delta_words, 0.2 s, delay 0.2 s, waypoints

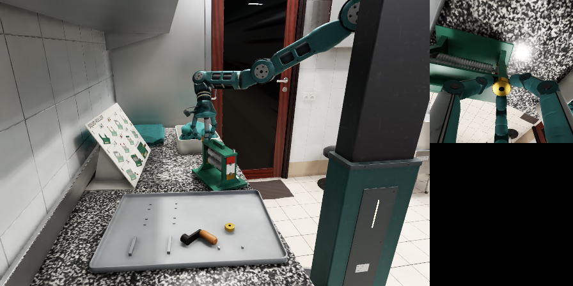R -40 352 1072, 0 100 0, -20 0 98, 29, tips 0 -23 153, 20 12 153, -20 11 152. Base. Camera 1358, 0 33 94, 100 -1 0

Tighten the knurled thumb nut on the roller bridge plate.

R away 1 cw 7 close 18t500509496i490494495m509495496 B500500500
